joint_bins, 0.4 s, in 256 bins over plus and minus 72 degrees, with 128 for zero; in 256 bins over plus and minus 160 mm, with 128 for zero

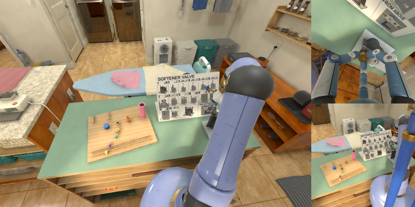R joints 30 32 -4 90 3 61 52, 475 -264 161, -3 4 -100, 6 -100 -4, 19, tips 0 -18 145, 16 8 144, -14 10 144. Torso joints 574. Base. Camera 20 140 750, 69 -9 -72, -13 -99 0

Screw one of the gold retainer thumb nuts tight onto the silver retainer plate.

118 127 112 132 141 125 205 8 128 128 128 127 128 128 127 128 129 129 128 128 128
